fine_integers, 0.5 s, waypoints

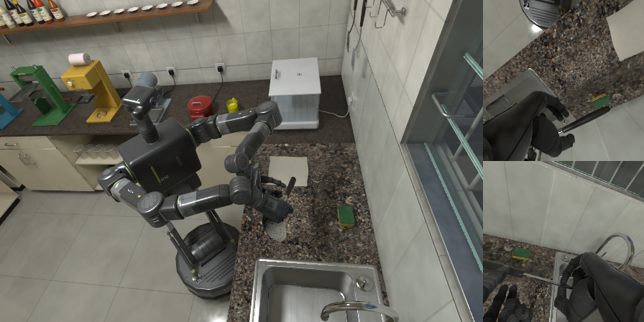R 556 217 330, -14 27 -95, 88 47 0, 0, tips 20 36 106, 20 54 109, 6 45 63, -10 43 56, -22 42 51. L 478 285 329, 64 70 -33, 12 33 94, 32, tips 15 -24 124, 24 -70 126, 6 -70 125, -10 -40 66, -21 -39 60. Camera 990 -138 1206, -61 33 -72, 60 79 -15
55554,21664,33047,-14790,-24549,-2298,0,1967,3610,10588,2023,5366,10911,627,4464,6273,-1002,4335,5581,-2178,4151,5070,47773,28468,32894,6609,21202,14313,3165,1512,-2357,12442,2355,-6995,12571,642,-7050,12512,-978,-4022,6605,-2118,-3882,5965

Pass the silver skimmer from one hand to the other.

55571,21721,33053,-14786,-24536,-2302,0,2067,4510,10288,2223,4166,9911,626,4443,6289,-1014,4357,5559,-2119,4109,5132,47833,29452,33134,9168,21307,11187,3249,1516,-2298,12444,2353,-7031,12571,639,-7076,12510,-973,-4011,6633,-2091,-3873,5950
